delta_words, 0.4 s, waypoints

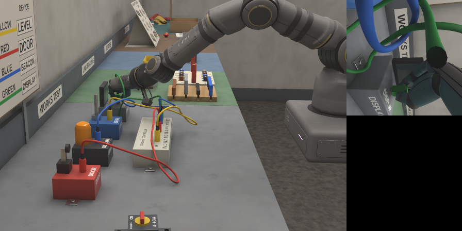R -164 364 1358, -15 73 67, -96 -26 8, 0, tips 8 31 103, 13 50 106, 6 38 52. Base. Camera 1290, 0 29 96, 100 -1 0

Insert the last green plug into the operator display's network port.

R down 13 away 1 tipaway 0 close 1t510527486i507469483m500500500 B500500500
